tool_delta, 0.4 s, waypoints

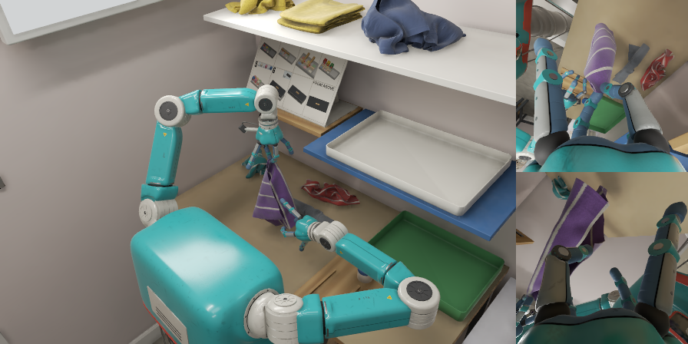R 26 974 1019, -55 43 72, -79 3 -62, 39, tips 0 -26 123, 92 0 112, 0 26 123, -92 0 113. L -23 783 1132, 0 100 -2, -47 1 88, 0, tips 0 6 122, 83 0 119, 0 -7 121, -75 0 122. Base. Camera 1153, -5 59 80, 100 8 0

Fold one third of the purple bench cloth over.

R500500500500500500501t500500499i503500497m500500500r496500497 L500500500t500485490i502500498m500519487r500500500
